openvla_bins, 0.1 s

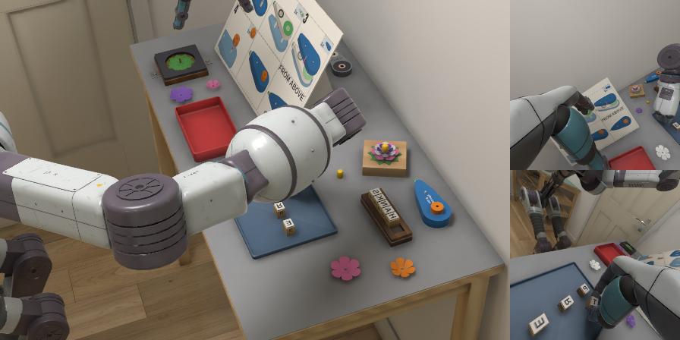R 67 25 1735, 7 72 69, -71 -45 54, 6, tips 21 38 153, 24 75 155, 9 54 87. L -83 -313 1685, 6 72 70, -92 31 -23, 119, tips 21 14 152, 30 -130 154, 6 -130 154. Camera 2117, -6 -72 -70

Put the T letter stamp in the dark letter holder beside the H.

128 124 124 128 128 128 0 128 128 128 128 128 128 128 128 127 128 128 128 128 128 128 255 128 128 128 128 128 128 128 128 128
